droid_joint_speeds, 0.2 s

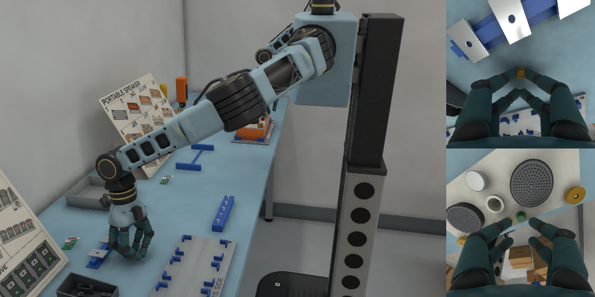R joints 29 111 -68 124 93 -56 129, 245 -443 100, -13 6 -99, -41 -91 0, 25, tips 18 -21 131, 19 21 132, -19 21 131, -19 -21 131. L joints 68 66 -99 71 -92 67 -108, 432 492 19, -13 6 -99, -42 -91 0, 10, tips 18 13 131, 19 -13 131, -19 -7 130, -19 5 130. Torso joints 756. Base. Camera 52 1185 597, 22 -90 -39, -97 -23 -1

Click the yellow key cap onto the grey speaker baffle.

[0.00, 0.00, 0.00, 0.00, 0.00, 0.00, 0.00, 0.87, 0.000, 0.028, 0.000, 0.000, -0.029, 0.000, 0.000, -0.031, 0.000, 0.000, 0.026, 0.000, 0.00, 0.00, 0.00, 0.00, 0.00, 0.00, 0.00, 1.00, 0.000, 0.000, 0.000, 0.000, 0.000, 0.000, 0.000, 0.000, 0.000, 0.000, 0.000, 0.000, 0.000, 0.000, 0.000, 0.00]
